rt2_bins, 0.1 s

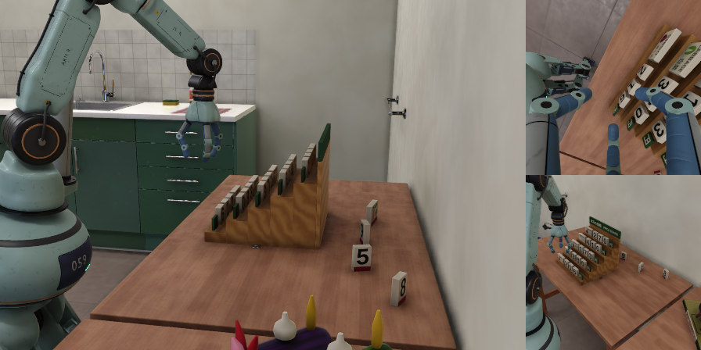R 280 307 1026, -5 -1 -100, 100 0 -5, 70, tips 0 -43 146, 38 22 147, -37 21 146. Base. Camera 716 -1131 1333, -18 96 -24, 98 18 0

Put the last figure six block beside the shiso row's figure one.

0 126 129 130 128 127 126 129 128 128 128 128 128 128 128 128 128 128 128 128
